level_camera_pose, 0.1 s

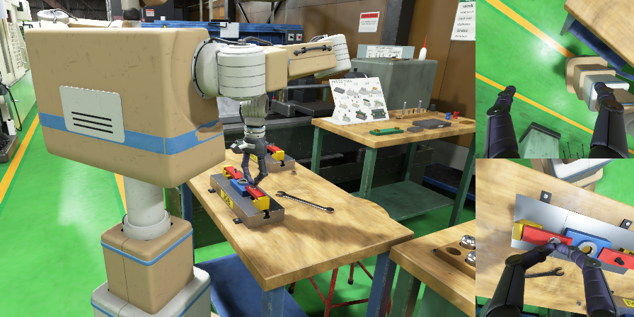R 54 419 921, 1 100 1, -63 0 78, 2, tips 0 -9 143, 0 10 144. L -424 299 1261, 0 100 0, 86 0 -50, 126, tips 0 75 146, 0 -74 147. Base. Camera 520, 0 35 94, 100 -1 0
R513605480501600501437500578002t500500500i500500500 L394575565500600500586500450126t500500500i500500500 B500500500

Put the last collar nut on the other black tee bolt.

R513605480500600500439500579005t500489502i500507501 L394575566
